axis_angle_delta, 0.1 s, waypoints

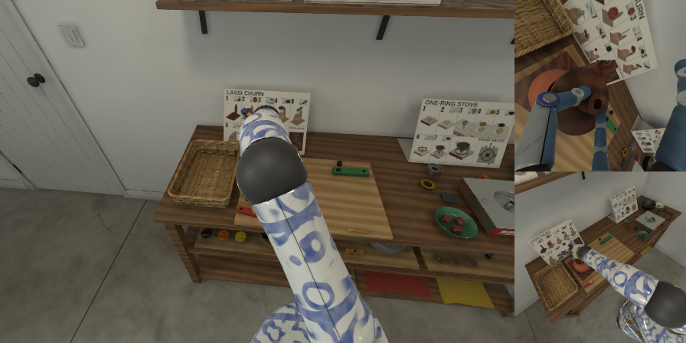R 739 178 303, 73 -3 -68, 33 -86 40, 89, tips 0 -25 146, 92 53 132, -23 14 148. Base. Camera 21 159 825, 70 7 -71, 9 -100 0

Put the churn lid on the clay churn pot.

position: 0.0 0.0 -0.3; gripper: 7.4; thumb: 0.0 1.0 -0.5; index: -0.1 -0.1 0.1; middle: 1.2 -1.5 -0.7
base: 0.0 0.0 0.0
